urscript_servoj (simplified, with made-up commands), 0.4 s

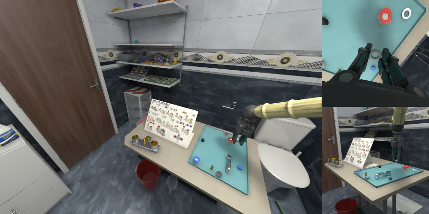R joints 148 51 4 106 -62 -52 40, 658 -532 127, 1 0 -100, -36 -93 0, 29. Torso joints 631. Base. Camera 140 -2 703, 86 0 -51, 0 -100 0
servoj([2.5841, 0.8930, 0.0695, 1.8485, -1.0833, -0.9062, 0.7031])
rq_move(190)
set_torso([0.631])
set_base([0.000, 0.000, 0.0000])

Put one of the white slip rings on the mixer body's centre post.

servoj([2.5244, 0.7449, 0.1831, 1.9467, -1.0425, -0.8503, 0.8895])
rq_move(208)
set_base([0.000, 0.000, -0.0002])
